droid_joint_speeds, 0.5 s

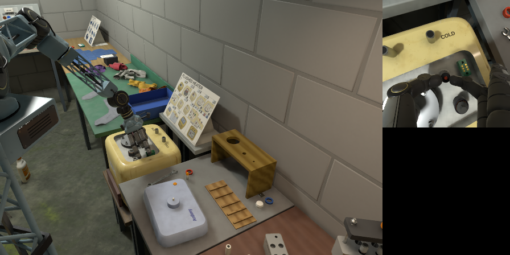R joints -28 88 -38 90 51 20 134, 678 -137 36, 4 -42 -91, -96 -28 9, 14, tips 0 -21 159, 30 108 170, 0 17 161, -30 94 176. Torso joints 823. Camera -455 -644 878, 83 19 -52, 23 -97 0

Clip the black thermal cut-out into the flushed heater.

[0.02, 0.01, 0.00, -0.01, 0.00, 0.00, -0.01, 1.00, 0.000, 0.000, 0.000, 0.000, 0.000, 0.000, 0.000, 0.000, 0.000, 0.000, 0.000, 0.000, 0.000]
